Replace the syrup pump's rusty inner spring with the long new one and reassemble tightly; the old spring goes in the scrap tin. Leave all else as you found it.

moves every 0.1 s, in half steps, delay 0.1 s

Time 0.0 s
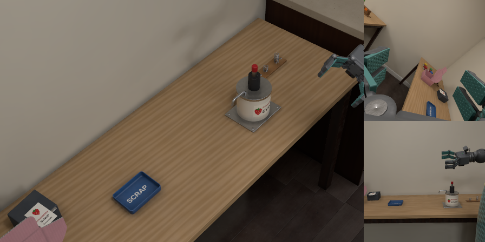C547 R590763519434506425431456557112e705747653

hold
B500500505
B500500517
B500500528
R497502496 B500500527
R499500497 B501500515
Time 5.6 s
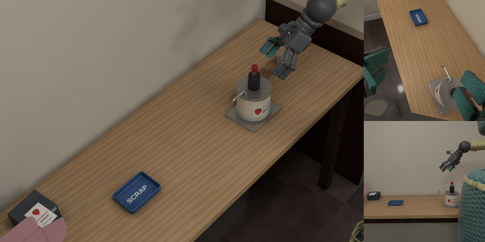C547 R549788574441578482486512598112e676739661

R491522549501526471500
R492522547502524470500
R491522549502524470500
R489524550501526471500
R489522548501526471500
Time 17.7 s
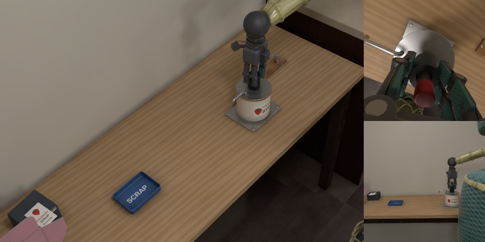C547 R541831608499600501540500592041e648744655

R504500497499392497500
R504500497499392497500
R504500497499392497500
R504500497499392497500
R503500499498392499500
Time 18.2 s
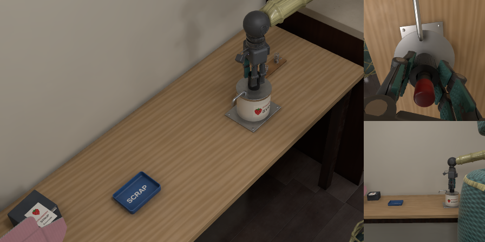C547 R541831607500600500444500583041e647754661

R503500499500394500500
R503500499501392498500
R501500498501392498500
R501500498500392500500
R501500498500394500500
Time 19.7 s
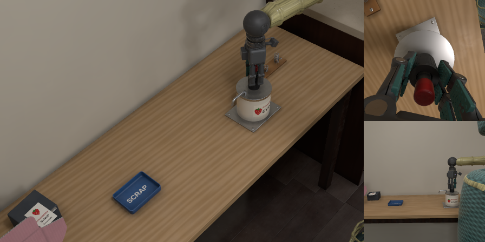C547 R542830608500600500514500401041e645773669

R499500497500500500500
hold
R499500497500500500511
hold
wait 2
R501500498500504500500
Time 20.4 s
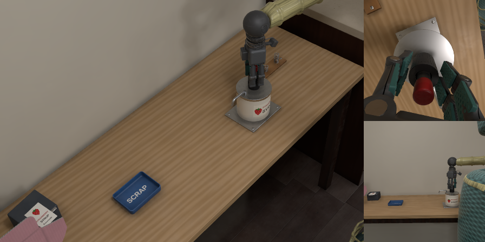C547 R542830607500600500515500401052e644773669

R501500498500534500500
R501498498500574500500e501492498
R500498500500596500500
R500500500500602500500
R500500500500602500500
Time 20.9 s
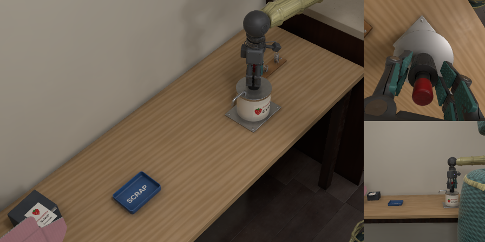C547 R542831608500600500460500408052e645770668

R501498498500606500500
R500498500500606500500
R500498500500606500500
R500500500500606500500
R499500497500606500500
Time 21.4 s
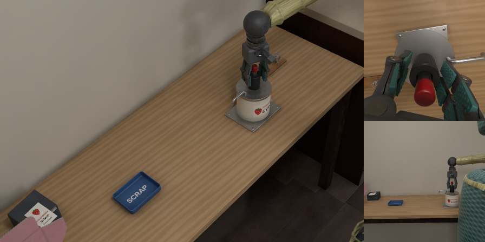C547 R542830608500600500401500484052e646762665

R499498497500606500500e501478489
R501498498500606500500
R500500500500606500500
R500498500500608500500
R500498500500608500500
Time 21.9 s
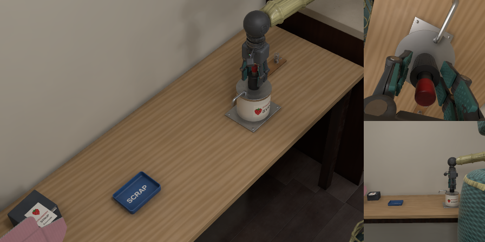C547 R542831607500600500433500574052e647755662

R500500500500606500500
R501500498500604500500
R500498500501608498500
R501498498500606500500
R500498500500606500500
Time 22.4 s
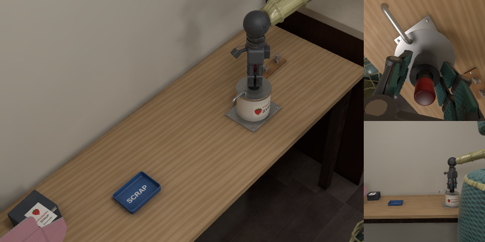C547 R542830607500600500527500596052e648745656

R500500500500606500500
R498500499500608500500
R501498498503608499500e499460466
R501498498503606499500
R500500500500606500500
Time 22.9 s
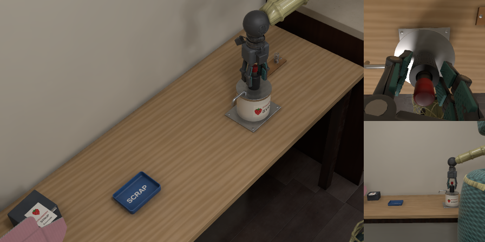C547 R542830607500600500596500528052e648734647

R500498500500606500500
R500498500500606500500
R501498498500604500500
R500498500502578501500
R500498500502536501500
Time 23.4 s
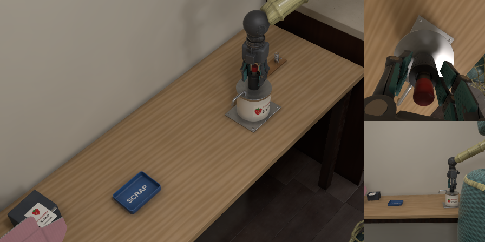C547 R542830607500600500578500437052e647722634

R500500500500508500500
R500502500500500500479
hold
hold
hold
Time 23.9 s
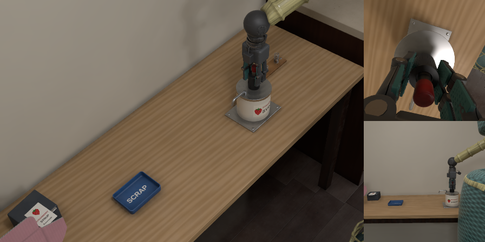C547 R542831608499600500572501430040e647721633

hold
hold
R499498497500454500500
R499498497501410498500
R499498497498394499500
R500498496498392499500
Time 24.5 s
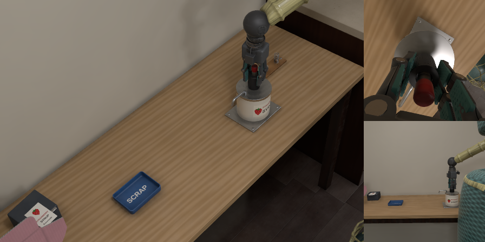C547 R542831608500600501594500466040e647728641

R502498496498394499500
R502496496498392499500
R502496496496390498500
R502496496496392498500
R502496496499394497500
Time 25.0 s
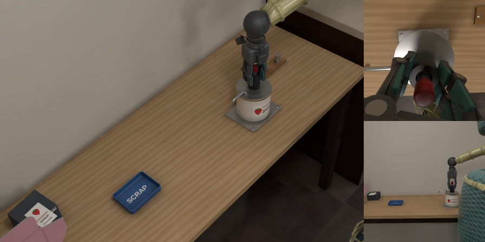C547 R541830608499600501579500561040e648740653

R503496495499392497500
R504496497499392497500
R504496497499392497500
R504496497499392497500
R504496497500394500500
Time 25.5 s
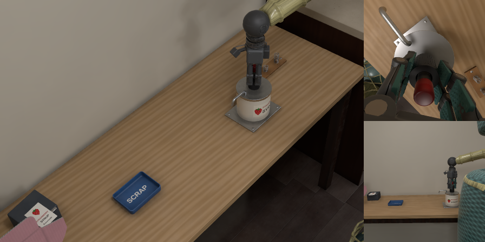C547 R541830608500600500490500600040e647751660

R504496497500392500500
R504496497501392498500
R503496499500394500500
R503496499500394500500
R503496499500392500500
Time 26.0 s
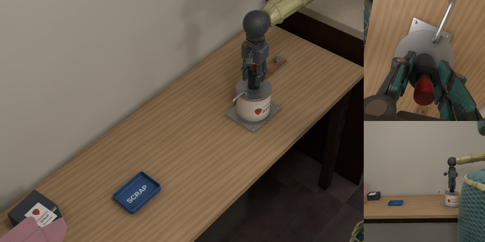C547 R541830607500600500411500546040e647759664

R503496499500392500500
R503496499500392500500
R500496500500394500500e494532513
R500496500500392500500
R500496500500394500500
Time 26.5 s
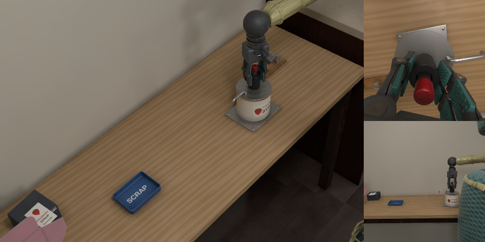C547 R542830607500600500414500449040e645767667

R500496500500396500500
R500496500500398500500
R499496497500400500500
R499496497500402500500
R499496497500432500500
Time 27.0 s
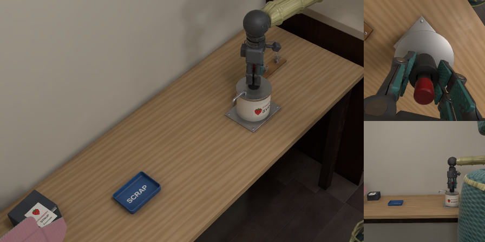C547 R542830608500600500492500400040e644773669

R499496497500472500500
hold
hold
R501500498500500500500
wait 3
R499500497500500500512
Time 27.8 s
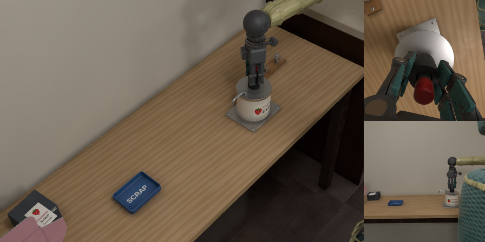C547 R542830608500600500514500401040e644773669

hold
hold
R500498500
R500498500500510500500
R501498498500546500500
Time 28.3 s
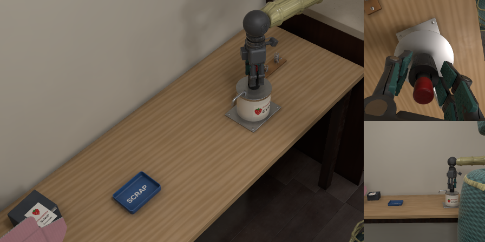C547 R542830608500600500513500401052e644773669

R499498497500584500500
R499498497500602500500
R500498500500604500500
R500500500500606500500
R500498500500608500500e504480493
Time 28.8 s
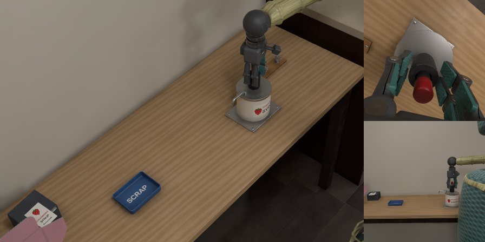C547 R542830607500600500437500422052e645767667

R501498498500608500500
R501500498500606500500
R501498498500604500500
R500498500500606500500
R500500500501606498500
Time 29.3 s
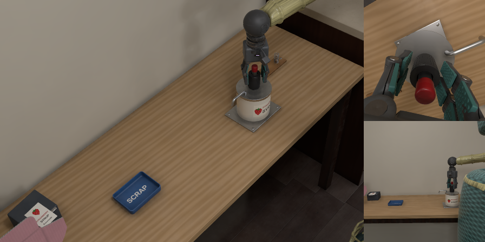C547 R542830607500600500401500512052e647760664

R500500500501606498500
R498500499500606500500e502474487
R501498498502606501500
R501500498502606501500
R501498498500606500500
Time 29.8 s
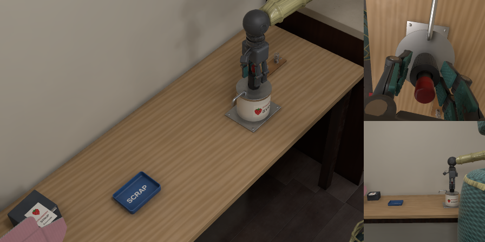C547 R542830607500600500457500590052e647751660

R500498500500606500500
R500498500500606500500
R498498499500606500500
R501498498500606500500
R500498500502608501500e501462471
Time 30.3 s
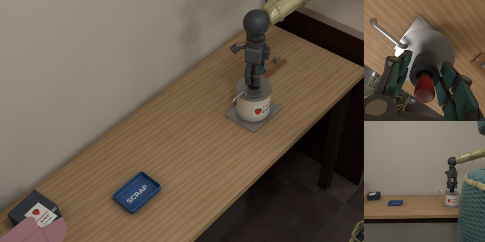C547 R542830607500600500552500585052e648741653

R500500500502608501500
R500500500500606500500
R501498498500606500500
R501498498500606500500
R500500500501606498500
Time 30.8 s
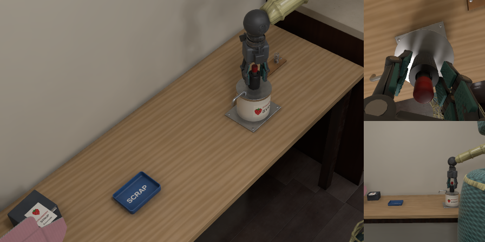C547 R542830607500600500600500501052e648729643

R498498499501606498500
R498498499500600500500
R501498498500562500500
R502500501500520500500
hold
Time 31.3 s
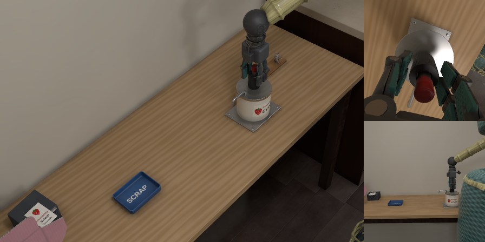C547 R542829607500600500572500431052e647720633

R500500500500500500478
hold
hold
hold
hold
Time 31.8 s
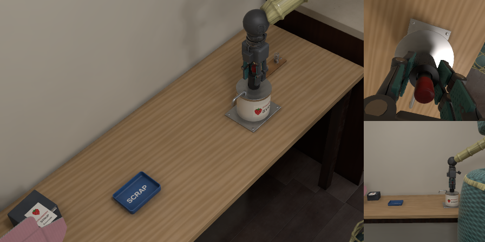C547 R542830607500600500572500431041e647720633

hold
R501498498500454500500
R501496498500410500500
R501494498500394500500
R501494498499392502500
R501494498497390501500
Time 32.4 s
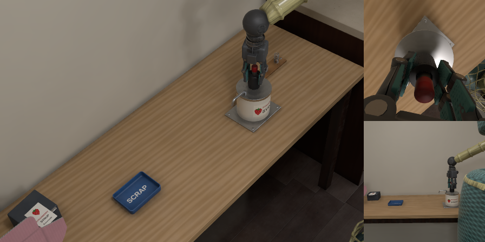C547 R541830608500600501599500486041e648729643

R502494496497392501500
R502494496498392499500
R502494496498392499500
R502494496498392499500
R502494496498392499500
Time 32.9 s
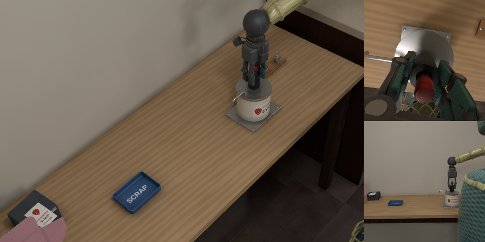C547 R541829608500600501564499577041e648742654

R502494496498394499500
R502494496498394499500
R504494497498392499500
R504494497498392499500
R504494497499392497500
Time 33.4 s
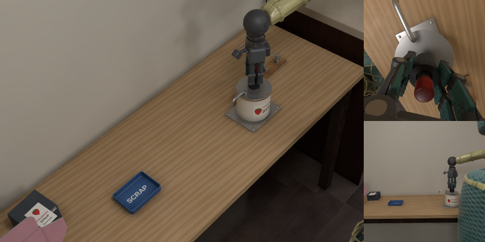C547 R541829608499600501470499595041e648752661

R502494496499392497500
R502494496499392497500
R501494498498392499500
R503494499498394499500
R503494499501394498500
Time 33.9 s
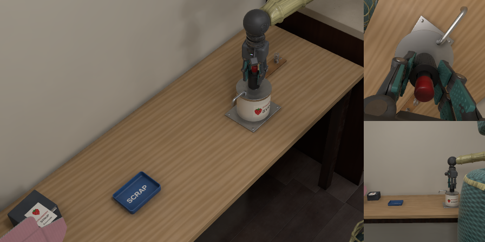C547 R541829607499600500403499525041e647760665

R501494498501394498500
R501498498500400500500e495532511
R500500500500438500500
R500500500500478500500
R499498497
